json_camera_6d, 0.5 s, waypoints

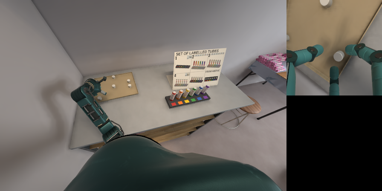R -319 -28 699, -5 20 98, 13 97 -19, 46, tips 0 -31 153, 27 16 152, -27 16 152. Base. Head -18 53. Camera 641, 0 -59 -80
{"arm": {"position": [-0.319, -0.028, 0.699], "rotation": [0.990, -0.115, 0.077, 0.128, 0.974, -0.188], "gripper": 0.046, "thumb": [0.000, -0.031, 0.153], "index": [0.027, 0.016, 0.152], "middle": [-0.027, 0.016, 0.152]}, "base": [0.000, 0.000, 0.000], "head": [-0.321, 0.934]}

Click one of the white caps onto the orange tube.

{"arm": {"position": [-0.349, -0.008, 0.723], "rotation": [0.982, -0.148, 0.115, 0.168, 0.967, -0.192], "gripper": 0.046, "thumb": [0.000, -0.031, 0.153], "index": [0.027, 0.015, 0.153], "middle": [-0.027, 0.016, 0.153]}, "base": [0.000, 0.000, 0.000], "head": [-0.320, 0.934]}
